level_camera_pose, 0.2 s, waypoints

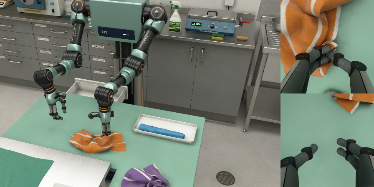R -410 964 1265, 26 96 -3, -28 5 -96, 40, tips 0 -29 146, 12 28 146, -12 28 147. L -165 1007 1167, -1 100 -1, -16 1 99, 0, tips 0 9 144, 12 -1 147, -12 -2 145. Base. Camera 1884, 1 55 84, 100 -1 0
R397741566526596497472505404040t500500500i500500500m500500500 L459752542499600499484501599000t500500500i500500500m500500500 B500500500

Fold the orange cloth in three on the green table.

Rt500499500 L459752542499600499476501597000t500477487i500520489m500516491
